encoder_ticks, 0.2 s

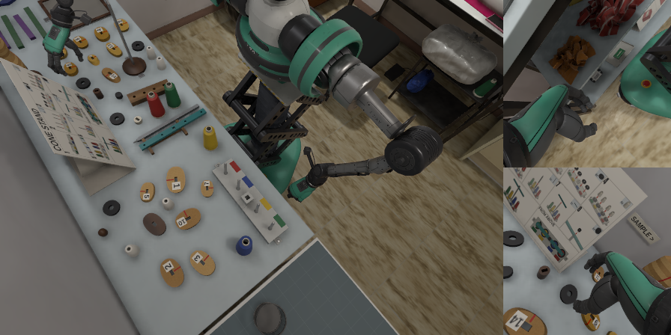R joints 40 60 -21 70 83 -61 -33, 576 -477 868, 4 4 -100, 93 36 5, 68, tips 15 5 124, 24 88 125, 6 88 125, -10 40 66, -21 39 60. L joints -12 94 -64 121 156 25 -81, 118 364 626, -33 8 -94, -91 25 34, 30, tips 15 -24 124, 24 -69 125, 7 -69 126, -10 -40 66, -22 -39 59. Torso joints 240. Base. Camera 574 493 1698, -30 -28 -91, -78 62 7
2508,2733,1806,2844,2997,1355,1674,68,15,5,124,24,88,125,6,88,125,-10,40,66,-21,39,60,1912,3116,1325,3425,3821,2329,1126,30,15,-24,124,24,-69,125,7,-69,126,-10,-40,66,-22,-39,59,240,0,0,2048

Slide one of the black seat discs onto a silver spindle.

2549,2674,1785,2728,2982,1358,1571,68,15,5,124,24,88,125,6,88,125,-10,40,67,-21,39,60,1912,3116,1325,3425,3820,2329,1127,31,15,-24,124,24,-69,125,7,-69,125,-10,-40,66,-22,-39,59,240,0,0,2048
